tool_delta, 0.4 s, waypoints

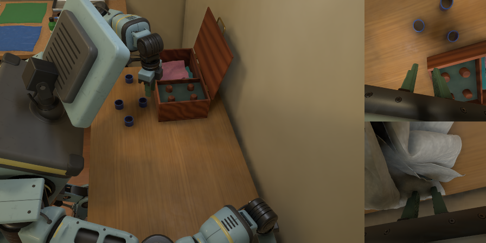R 342 943 344, 34 94 4, -12 0 99, 25. L -72 769 845, -1 100 0, 34 0 94, 30. Base. Camera 959, 5 74 67, 100 -7 0

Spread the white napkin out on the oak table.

R513542498497501491501 L500501500 B500500500
